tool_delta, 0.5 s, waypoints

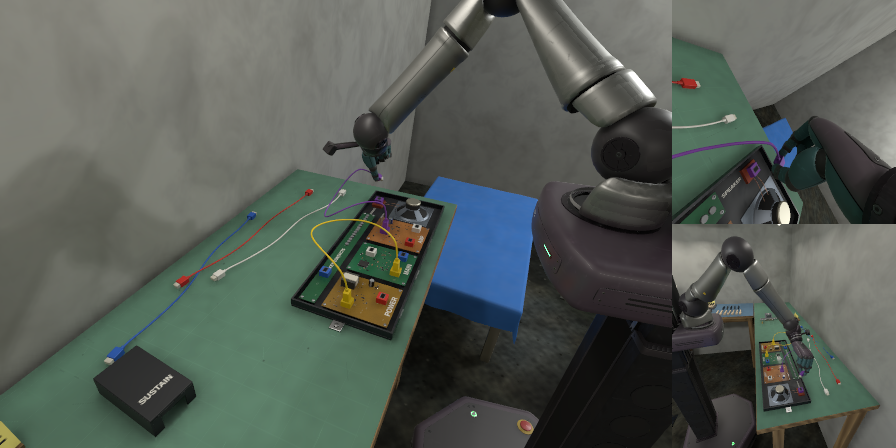R 125 442 974, 28 93 23, -4 -23 97, 5, tips 16 32 124, 16 59 125, 7 45 63, -10 43 56, -22 42 51. Base. Camera 557, 2 53 85, 100 -4 0

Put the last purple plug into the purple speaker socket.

R492514494515560535495t501509497i501491497m500500500r500499500l500500500 B500500500
